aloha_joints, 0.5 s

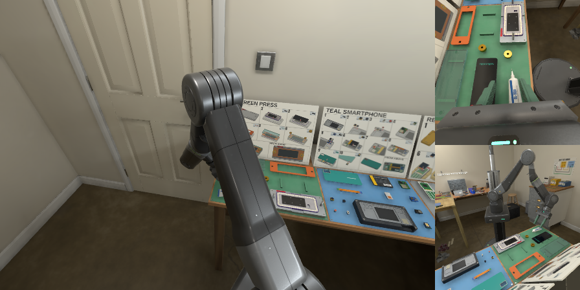R joints -65 53 89 -33 65 -34, 401 334 78, 30 -52 -80, -87 -50 0, 52. Torso joints 475. Base. Camera -101 54 726, 63 46 -63, 59 -81 0
[-1.126, 0.930, 1.554, -0.575, 1.135, -0.591, 0.47, 0.475, 0.000, 0.000, 0.000]

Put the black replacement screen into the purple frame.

[-0.830, 0.857, 1.432, -0.064, 0.872, -1.129, 0.70, 0.475, 0.000, 0.000, 0.000]
